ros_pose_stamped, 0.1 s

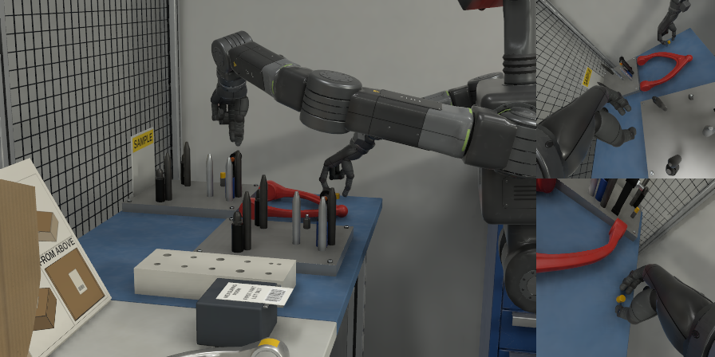R 441 -531 21, -1 1 -100, 98 -18 -1, 29, tips 15 25 125, 24 69 125, 7 69 126, -10 40 66, -22 39 60. L 600 -50 252, 0 0 -100, -33 94 0, 32, tips 15 -23 124, 24 -70 126, 6 -71 125, -10 -40 66, -21 -39 59. Base. Camera 157 1599 562, 21 -95 -23, -98 -22 0
right_pose: {position: {x: 0.4411, y: -0.5309, z: 0.0209}, orientation: {x: -0.768, y: -0.641, z: 0.000, w: 0.005}}
right_gripper: {position: 0.0293}
right_thumb: {thumb_x: 0.0150, thumb_y: 0.0246, thumb_z: 0.1246}
right_index: {index_x: 0.0241, index_y: 0.0690, index_z: 0.1254}
right_middle: {middle_x: 0.0066, middle_y: 0.0688, middle_z: 0.1257}
right_ring: {ring_x: -0.0101, ring_y: 0.0400, ring_z: 0.0658}
right_little: {little_x: -0.0217, little_y: 0.0387, little_z: 0.0601}
left_pose: {position: {x: 0.6000, y: -0.0502, z: 0.2521}, orientation: {x: -0.170, y: 0.985, z: -0.001, w: 0.000}}
left_gripper: {position: 0.0321}
left_thumb: {thumb_x: 0.0149, thumb_y: -0.0234, thumb_z: 0.1243}
left_index: {index_x: 0.0236, index_y: -0.0704, index_z: 0.1255}
left_middle: {middle_x: 0.0065, middle_y: -0.0707, middle_z: 0.1251}
left_ring: {ring_x: -0.0101, ring_y: -0.0404, ring_z: 0.0661}
left_little: {little_x: -0.0212, little_y: -0.0392, little_z: 0.0595}
base: {forward: 0.0000, left: 0.0000, turn_left: 0.000}

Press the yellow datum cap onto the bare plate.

right_pose: {position: {x: 0.4419, y: -0.5310, z: 0.0152}, orientation: {x: -0.768, y: -0.640, z: 0.000, w: 0.004}}
right_gripper: {position: 0.0297}
right_thumb: {thumb_x: 0.0151, thumb_y: 0.0246, thumb_z: 0.1246}
right_index: {index_x: 0.0243, index_y: 0.0695, index_z: 0.1253}
right_ring: {ring_x: -0.0101, ring_y: 0.0401, ring_z: 0.0658}
right_little: {little_x: -0.0215, little_y: 0.0386, little_z: 0.0601}
left_pose: {position: {x: 0.5999, y: -0.0502, z: 0.2522}, orientation: {x: -0.170, y: 0.985, z: -0.001, w: 0.000}}
left_gripper: {position: 0.0315}
left_thumb: {thumb_x: 0.0151, thumb_y: -0.0235, thumb_z: 0.1243}
left_index: {index_x: 0.0234, index_y: -0.0708, index_z: 0.1255}
left_middle: {middle_x: 0.0065, middle_y: -0.0708, middle_z: 0.1251}
left_ring: {ring_x: -0.0102, ring_y: -0.0404, ring_z: 0.0663}
left_little: {little_x: -0.0216, little_y: -0.0393, little_z: 0.0586}
base: {forward: 0.0001, left: 0.0002, turn_left: 0.000}
